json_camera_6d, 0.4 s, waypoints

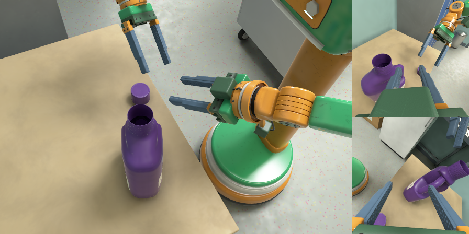R -48 -128 782, 35 92 19, -53 36 -77, 80. L 12 -52 643, -72 -17 67, 46 -84 29, 38. Camera 834, 6 -52 -85
{"right": {"position": [-0.048, -0.128, 0.782], "rotation": [0.774, -0.166, -0.611, -0.530, 0.358, -0.769], "gripper": 0.080}, "left": {"position": [0.012, -0.052, 0.643], "rotation": [-0.512, -0.521, -0.683, 0.462, -0.838, 0.292], "gripper": 0.038}}

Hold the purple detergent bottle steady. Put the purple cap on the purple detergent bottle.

{"right": {"position": [-0.060, -0.113, 0.845], "rotation": [0.403, -0.035, -0.914, -0.909, 0.102, -0.405], "gripper": 0.080}, "left": {"position": [-0.003, -0.053, 0.693], "rotation": [-0.226, -0.455, -0.862, 0.320, -0.870, 0.375], "gripper": 0.038}}
